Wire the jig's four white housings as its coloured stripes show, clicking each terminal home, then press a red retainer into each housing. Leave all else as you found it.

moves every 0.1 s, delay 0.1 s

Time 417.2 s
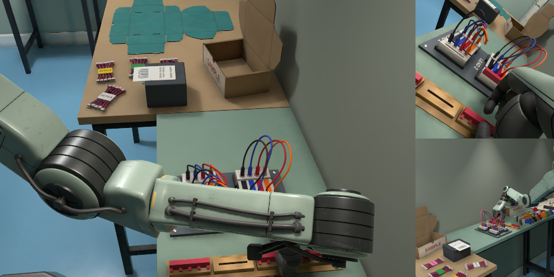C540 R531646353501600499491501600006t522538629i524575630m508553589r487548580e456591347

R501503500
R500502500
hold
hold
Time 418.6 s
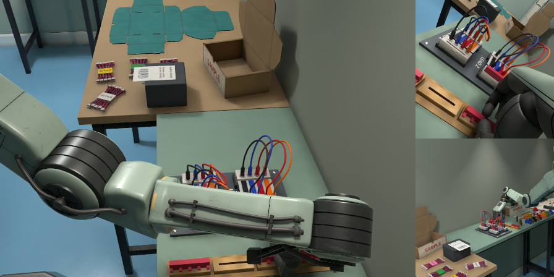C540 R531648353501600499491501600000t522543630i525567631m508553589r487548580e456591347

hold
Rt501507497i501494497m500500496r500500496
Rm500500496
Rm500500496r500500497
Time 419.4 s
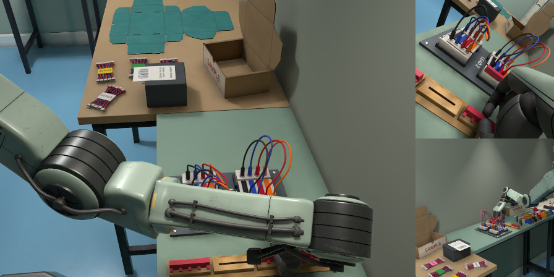C540 R531648353501600499491501600000t522544628i525567630m508553580r487549572e456591347

R500499500m500500497r500501497
R500497500
R500495500
R500493500m500501499r500502499
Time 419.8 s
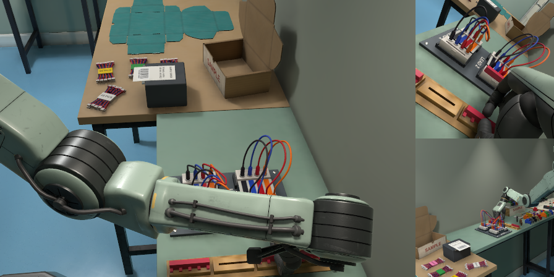C540 R531647352501600499491501600000t522544628i525567630m508553577r487550569e456591347

R500491500
R500489501
R500490501
R500492500
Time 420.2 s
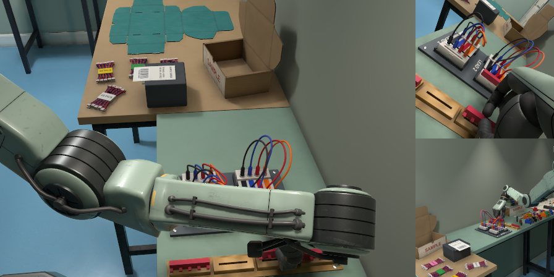C540 R531643353501600499491501600000t522544628i525567630m508554576r487552567e456591347

hold
R500498500
R500499500
hold
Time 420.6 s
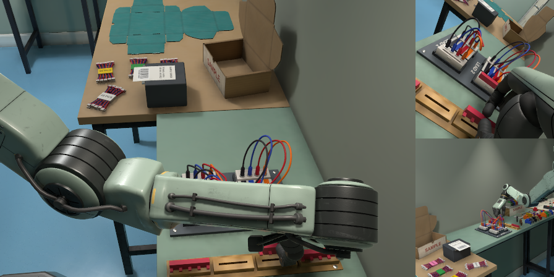C540 R531641353501600499491501600000t522544628i525567630m508554576r487552567e456591347

hold
R501493502502503500500t501508496i501492496
R503485505504507499500
R508475512505511499500t501509496
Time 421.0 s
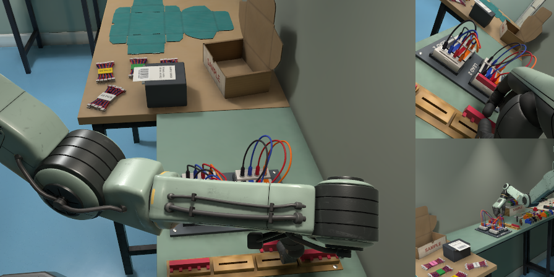C540 R532639353501600501495499600000t522544628i525567630m508554576r487552567e456591346

R512467519506512500500
R514463525505511501500
R516462528504511502500
R516464530504511503500
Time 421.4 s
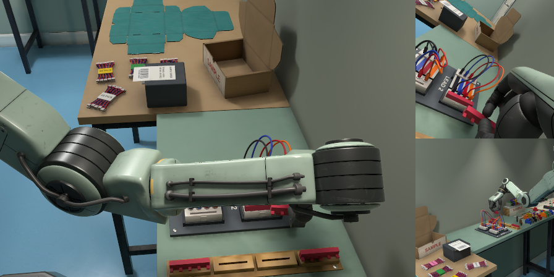C540 R537624363502600508512492599000t522544629i525567630m508554576r487552567e457591348

R514467534505510503500
R511474538506510502500
R508481543507511501500
R503490546508511501500
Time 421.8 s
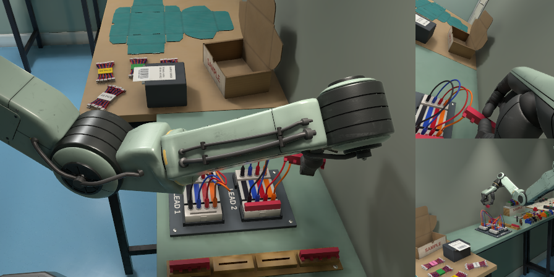C540 R543611379499599516529485595000t522544629i525567630m508554576r487552567e460588353

R499496548508510501500
R496503548508509500500
R494509548508509499500
R491514547507510499500
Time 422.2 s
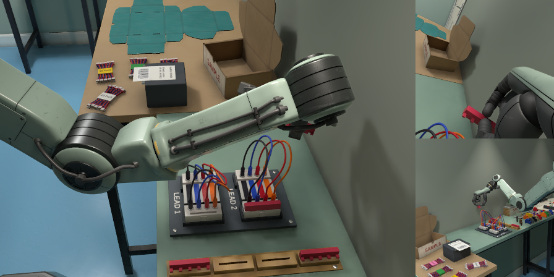C540 R542610401502596527543475587000t522544629i525567630m508554576r487552567e455596362

R489517545506510499500
R487520543505511498500
R484524541503513498500
R481528536500514498500
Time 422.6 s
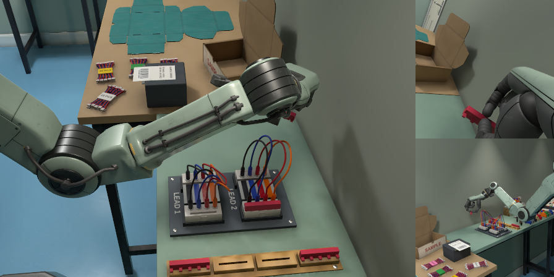C540 R536619424509594534558467574000t522544629i525567630m508554576r487552567e439611373

R480532531498514498500
R479534527497515499500
R479536523496515499500
R482535519496515498500
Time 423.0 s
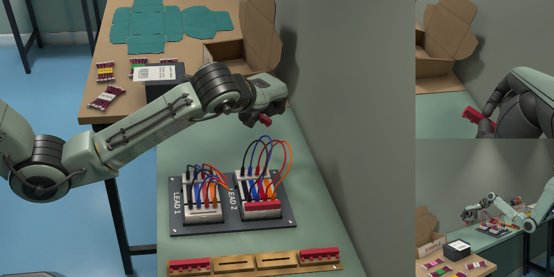C540 R528632435517595528572469562000t522544629i525567630m508554576r487552567e425620379

R486533515496515498500
R492528508496513498500
R497521503496510498500
R500513501497506498500
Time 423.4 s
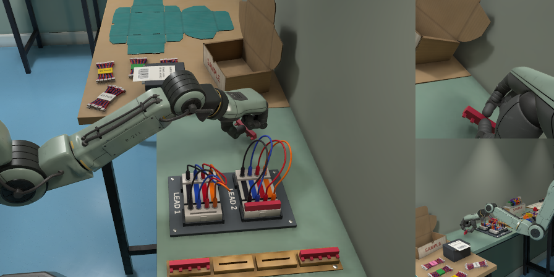C540 R524646440524595517583470548000t522544629i525567630m508554576r487552567e411625382

R500507500
R500503500499501500500
hold
hold
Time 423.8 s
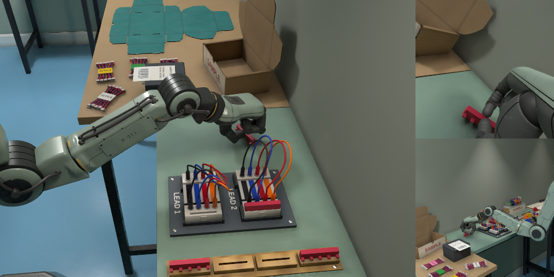C540 R524649440526596514584470545000t522544629i525567630m508554576r487552567e409626382

hold
R499499500t501504498i501496498
R499499499t500499500i500499500
R499500499i500501500
R499499499t500499500
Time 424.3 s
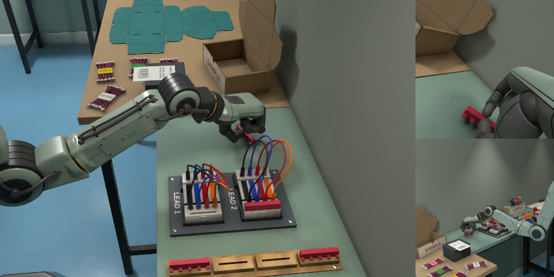C540 R524648439526596514584470545000t522543629i525567631m508554576r487552567e409626382

R499497500t500499500i500502500
R500496500500499500500i500502500
R500492500500496501500t500495500i499505500m500500501r500500501
R500488500499493502500t500492500i499508500m500499506r500498505
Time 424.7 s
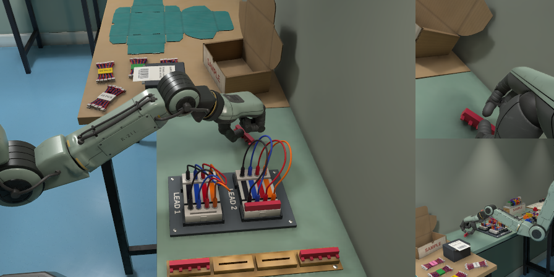C540 R523646439525596514583471547002t522541629i524571631m508554576r487552568e410626382

R501488500498488502500t500489500i498511500m500499507r500499506
R501490500497485503500t500489500i498511500m500500507r500499506
R500492500496484503500t500490500i499511500m499500507r500499506
R500493500496483502500t499489504i498511502m499500506r500498505
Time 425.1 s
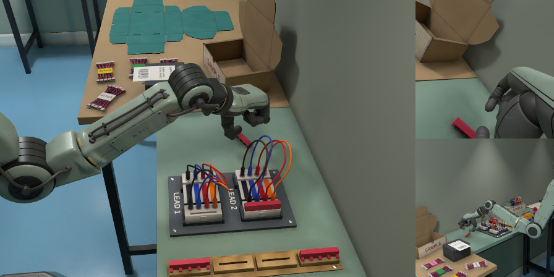C540 R523642439519597514572476565021t522528629i522584631m508553584r487550575e417623382

R500495500496483502500t497488510i497511508m500499505r500498505
R500495501496483502500t496488515i497511513
R500496500496483502500t499490515i499507516
R500497500496483502500t501492510i500505510
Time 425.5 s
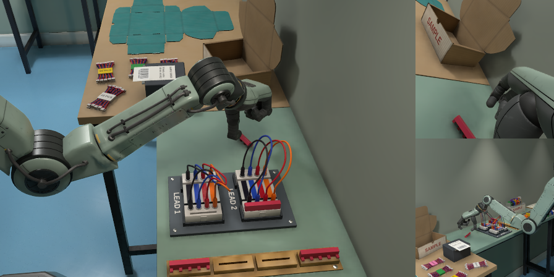C540 R523640439514598513555482581040t519515641i519597642m508552589r487548580e424620383

R499498500496483501500t502496505i500504505
R500497500497483501500i500504501
R500497500497483501500t500499501
R500498501497483501500
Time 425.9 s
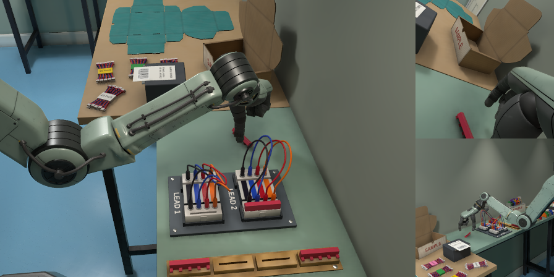C540 R523639439509599510532487594048t520510649i519603650m508552589r487548580e433615383

R499499501497483502500t499499500
R499498500497483502500
R499498500497483501500
R499499500498483501500
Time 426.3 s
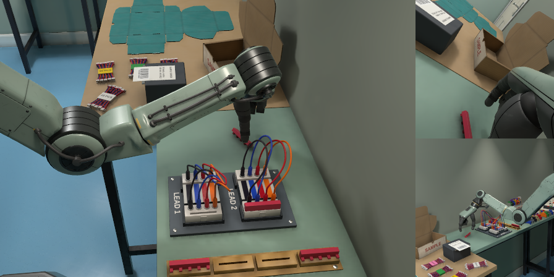C540 R522638439505600507506492600050t519509649i520604650m508552589r487548580e441608385

R499499500498483501500
R500499500497483501500
R499500501497483502500
R499501501497483502500
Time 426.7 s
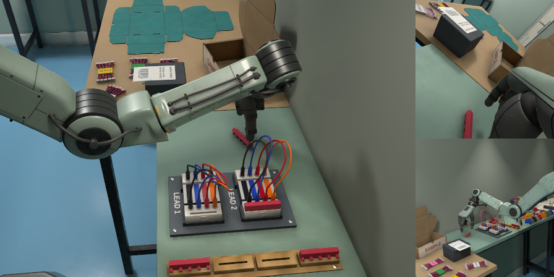C540 R521638439502600504476497597050t519509649i520604650m508552589r487548580e451598388

R499502500497484501500
R499503500498485500500
R499504500499489500500
R500504500499493501500
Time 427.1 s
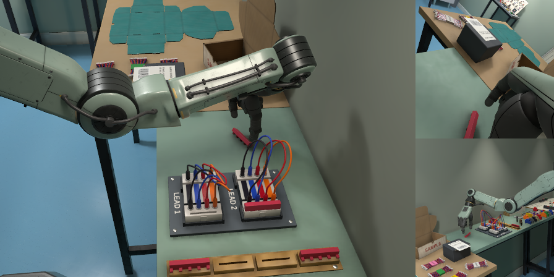C540 R521639440501600501456499590050t519509649i520604650m508552589r487548580e456592390

hold
hold
hold
hold
R500502500499499500500
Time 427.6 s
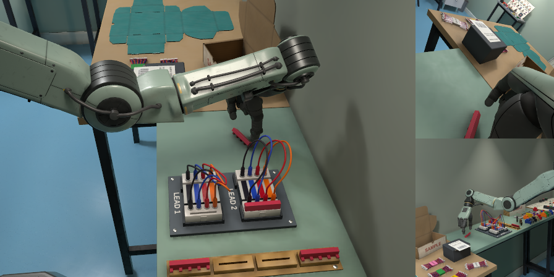C540 R521640439500600501453499588050t519509649i520604650m508552589r487548580e458589391

R499504500
R499505501499498501500
R499505500
R499505500500498501500
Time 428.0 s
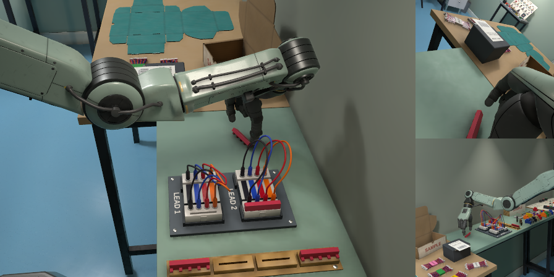C540 R521642440499600499451500587050t519509649i520604650m508552589r487548580e458588392

R498506500499498501500
R499505500
R500505500500499500500
R500505500
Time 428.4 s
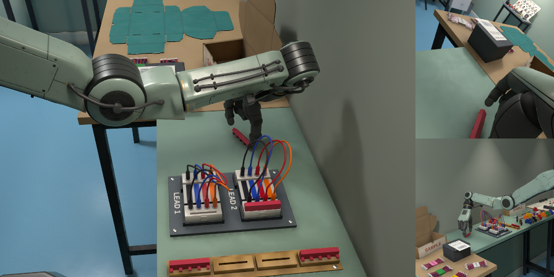C540 R520645439498600498449500586050t519509649i520604650m508552589r487548580e459587393

R500505500
R500506500
R500506500
R500504500
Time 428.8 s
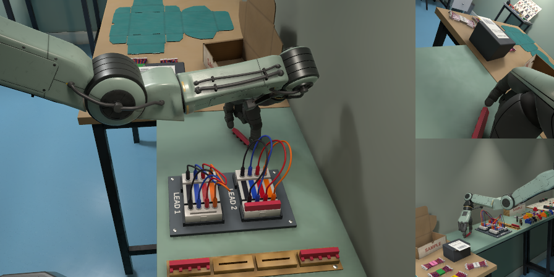C540 R520648439498600498448500586050t519509649i520604650m508552589r487548580e459586393

R500504500
R500504500
R500504500
R500505500
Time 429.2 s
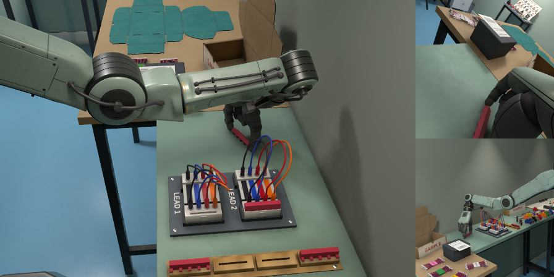C540 R520648439498600499448500586050t520509649i520604650m508552589r487548580e459586393

R500500500t500499500
Ri500501501
hold
hold
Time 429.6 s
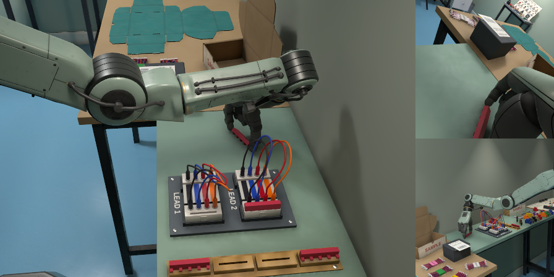C540 R520648440498600499448500586051t520508649i520604650m508552589r487548580e459586393

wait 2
R500501500t500502500
R500502500t500504498i500497498
Rt500508491i500493492
R500503500t501508489i501490487
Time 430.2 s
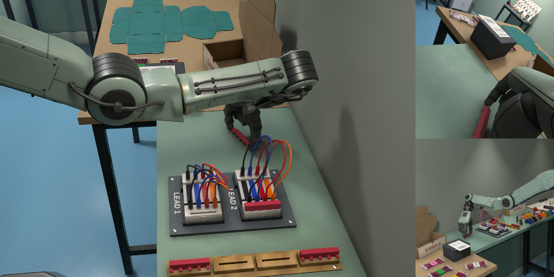C540 R520648439498600499448500586049t519509649i520604650m508552589r487548580e459586393

Rt500503494i500495492
Rt500503506i500496504r500500499
Rt500506508i501491507m500500497r500500497
Rt500513506i501487505m500500496r500500496
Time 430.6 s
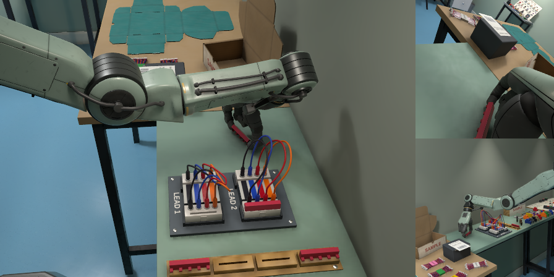C540 R520649439498600499448500586043t520513642i519599642m508552589r487548580e459586393

Rt501513501i502486500
R500500500t501514498i501485495m500500496r500500496
R500499500t501514495m500500496
R500495500m500500496r500500497
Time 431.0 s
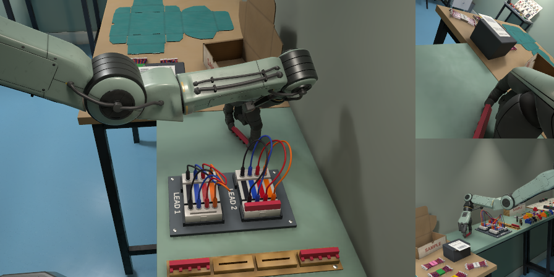C540 R520648440498600498448500586041t520514648i520597646m508552584r487548575e459587393

R500490499t501516496i502488498m500500496r500501497
R499488499
R499488500t500513497i502485498m500500496r500501497
R500490500
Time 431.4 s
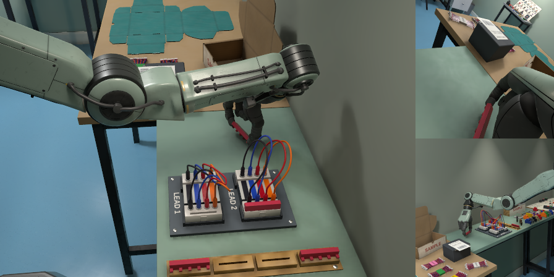C540 R520645439498600499448500586040t520516646i520599644m508552580r487549571e459587393

R500493500t500513498m500501497r500501497
hold
R500499500
Rm500501499r500501499
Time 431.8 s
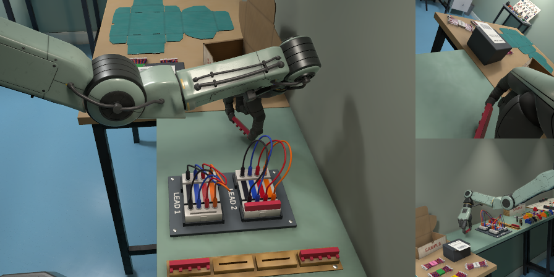C540 R520642439498600499448500586042t519515645i520598644m508553576r487550568e459587393

hold
R500499500t501518498i502484498
R498494498500503502500t502527495i503475495m500500501r500500501
R496488495501506504500t503530494i504473494
R492487490502510506500i504472494r500501500
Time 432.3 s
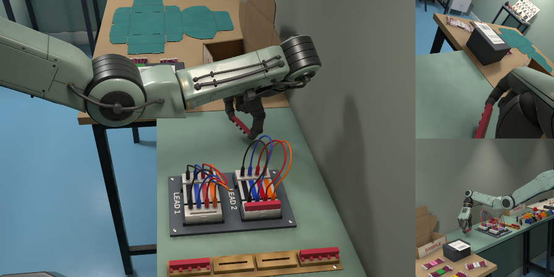C540 R520640439497600499450500587042t519515645i520598644m508554576r487551567e459587392

R490489487503513508500
R488491485504515509500i503472493m500500499
R489492485505516509500
R490492483505516508500
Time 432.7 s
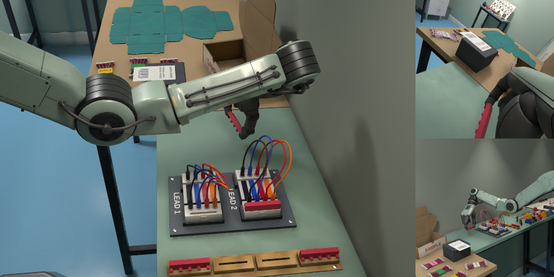C540 R515635434486599505468491594041t519515645i521597644m508554576r487552568e455595386

R491489481505515508500
R493485480506515507500
R496482478506516507500
R499478475505516506500
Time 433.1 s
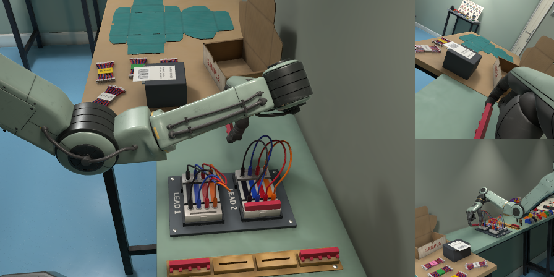C540 R511630427478596517493481598041t519515645i520597644m508554575r487552568e448603378

R503474472505516505500
R505471470505516504500
R506471468505516504500
R504473465504516505500
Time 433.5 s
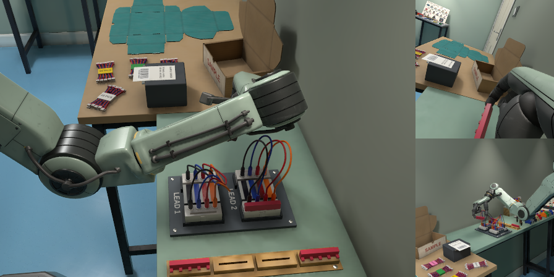C540 R512617413477592532522473594041t520515645i520597644m508554575r487552568e444607366

R502477462503516506500
R500483460503516506500
R497488457503515507500
R494495456502515508500
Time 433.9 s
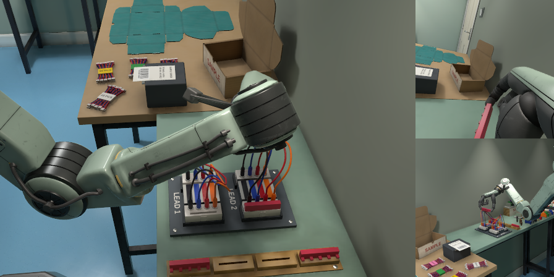C540 R513608399479589541544471585041t520515645i520597644m508554575r487552568e442609359

R493500457502515509500
R492506461502514510500
R491512466502514510500
R491516471501515509500
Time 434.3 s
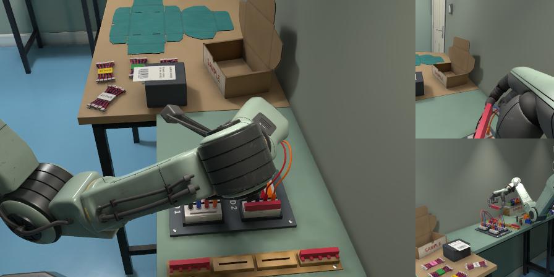C540 R510607380478584550566476571041t520515645i520597644m508554575r487552568e435612350

R490518475501515509500
R490520478502515510500
R490523480503515510500
R490525482503515509500
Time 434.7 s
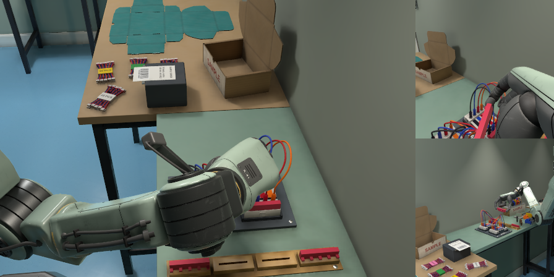C540 R505616367479578559586486549041t520515645i520597644m508554575r487552568e423619347

R490525484503515509500
R490525486504515509500
R489527489504514508500
R490527497504513507500
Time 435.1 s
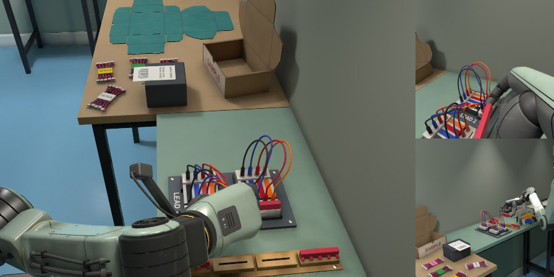C540 R501627361483571568596497527041t520515645i520597644m508554575r487552568e412624350

R491525505503512505500
R494517515501507503500
R497508522500502501500
R498503519
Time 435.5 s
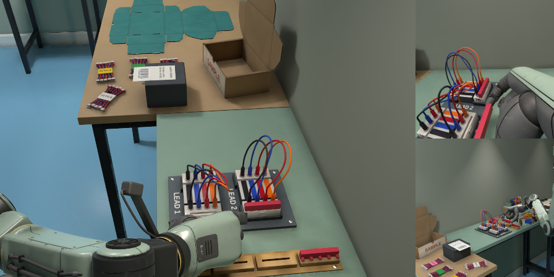C540 R498636364488568573599502514041t520515645i520597644m508554575r487552568e404627354

R499501511500500500500t503530493i503473494
R499500504
R500499501
hold
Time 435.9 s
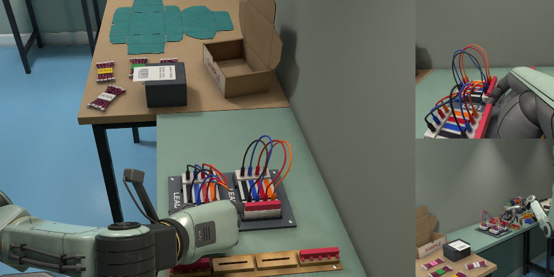C540 R497637369488568573599503513041t520515645i519597644m508554575r487552568e402628357

hold
R499501508501500500500
R499502514
R499503512501499500500
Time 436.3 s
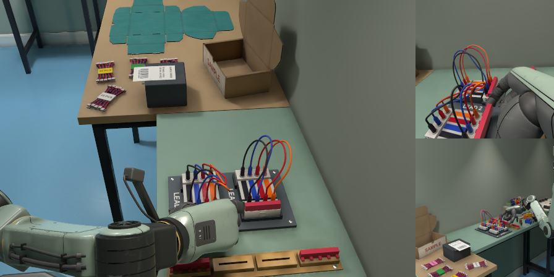C540 R497637371488567573599503513041t520515645i519597644m508554575r487552568e401628357

R499504507
R500505503
R500505501
R500504500
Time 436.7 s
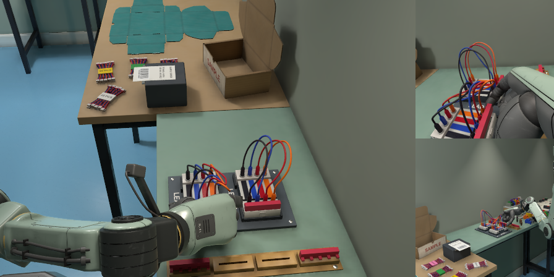C540 R497638374488567573599503514041t520515645i519597644m508554575r487552568e400629359

R500504500
R500503500
R500502500
R500502500
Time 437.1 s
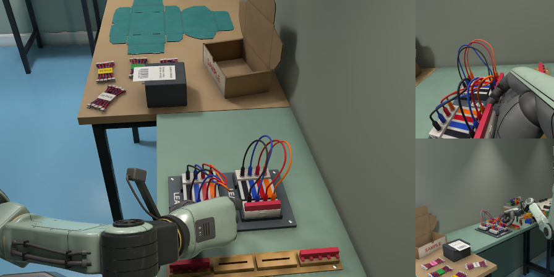C540 R497640374488567574599502514041t520515645i519597644m508554575r487552568e400629359

hold
Rt501530493i504473495
hold
Rt501531493i504471494
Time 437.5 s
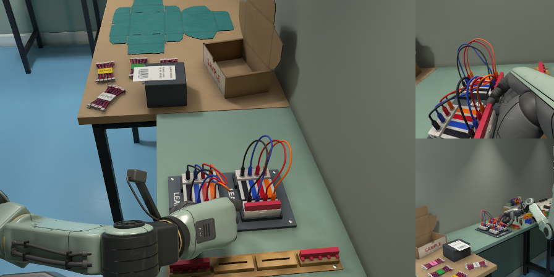C540 R497641374488567574599502514041t520516645i519597644m508554575r487552568e400629359

R500501500t502532492i504469493
R500504500
R500506500t503533492
R500507500
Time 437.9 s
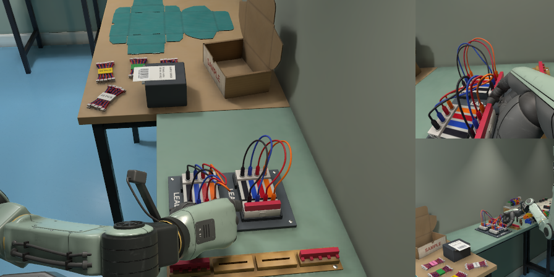C540 R497641374488567574599502514041t519516645i519598644m508554575r487552568e399629359

R500509500
R499511500
R499513501
R500514501t499532493i503468491
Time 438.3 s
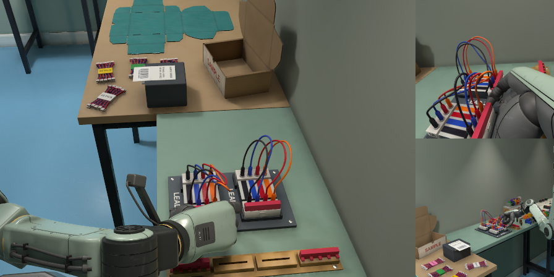C540 R497643374488567574599501514040t524516645i520598644m508554575r487552568e399629359

hold
R499512502
R499508502
R499505502
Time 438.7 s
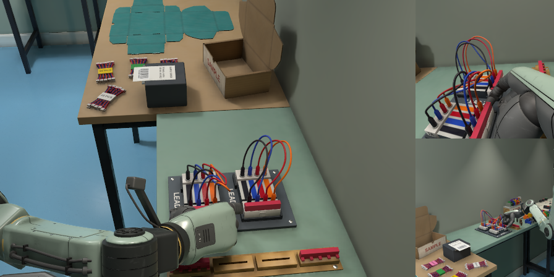C540 R497643374489567574599500515041t525516645i521597643m508554575r487552568e399629359

R499503501
R498501501
hold
hold
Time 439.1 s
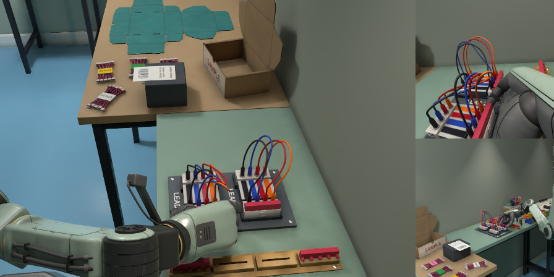C540 R497642374488567574599501515041t522515645i519597643m508554575r487552568e399629359

R500500500500500500500
hold
hold
Rt503533493i505470493
R500500500
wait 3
Rt502532493i503471493
R499501500t501515498i501486498
R499502500t500500501i500500501
R499503500500500501500t500499501
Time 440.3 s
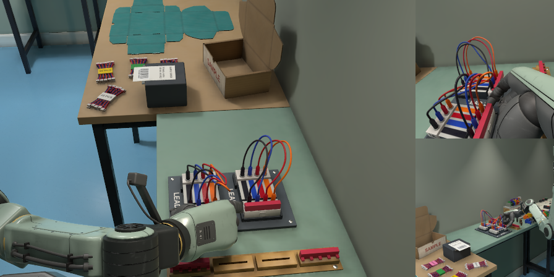C540 R497642374488567574599501515042t521515645i519597643m508554575r487552568e399629359

Rt501500502i501500503
R499502500t499500502i500500503
Rt499500503i500500504
Rt498496502i500502505
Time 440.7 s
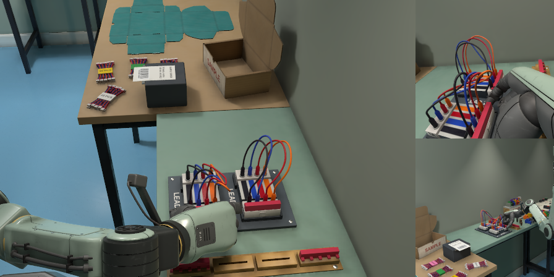C540 R497643374488567574599502514045t522513647i520600646m508554575r487552568e399629359

Ri500503505
Rt501497501
Rt503499500i501500500
Rt501499500i500500499m500499506r500498505
